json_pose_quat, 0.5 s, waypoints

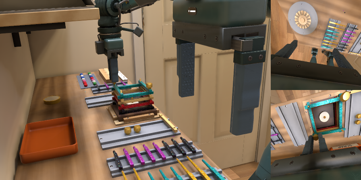R 551 -303 104, 0 0 -100, -2 100 0, 17. L 533 207 201, 0 0 -100, 0 -100 0, 110. Base. Camera 695 470 322, -25 -91 -32, -96 28 -6
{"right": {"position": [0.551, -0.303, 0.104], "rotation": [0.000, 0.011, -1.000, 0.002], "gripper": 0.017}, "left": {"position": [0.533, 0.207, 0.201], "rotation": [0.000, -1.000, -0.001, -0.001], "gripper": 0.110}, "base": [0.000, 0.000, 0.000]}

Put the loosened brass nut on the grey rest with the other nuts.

{"right": {"position": [0.544, -0.275, 0.128], "rotation": [0.000, -0.190, -0.982, 0.002], "gripper": 0.009}}
